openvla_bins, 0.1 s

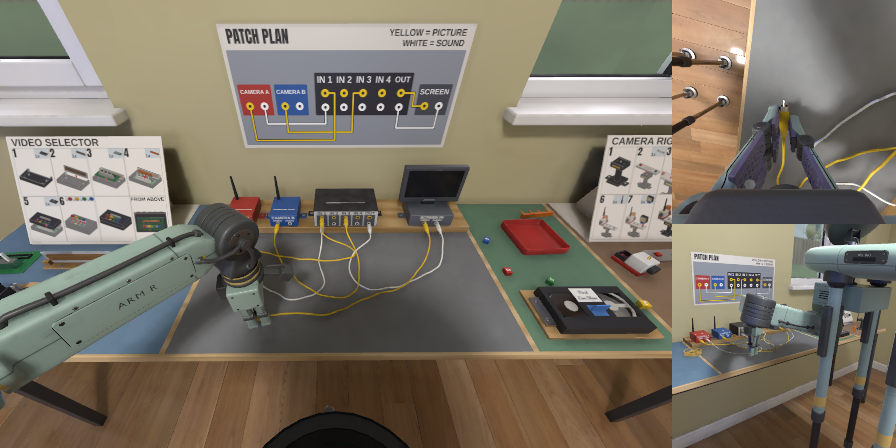R -163 192 553, -1 74 67, -23 -66 72, 11. Base. Head 0 41. Camera 552, 0 -76 -66

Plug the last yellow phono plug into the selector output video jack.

135 117 127 135 136 139 0 128 128 128 128 128
